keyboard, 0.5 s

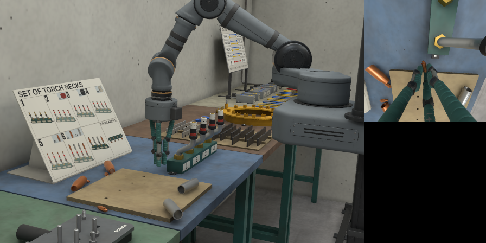R -57 438 1464, 0 100 1, 93 0 37, 14. Base. Camera 475, 1 21 98, 100 -3 0

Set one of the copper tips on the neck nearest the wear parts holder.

> e53 x14
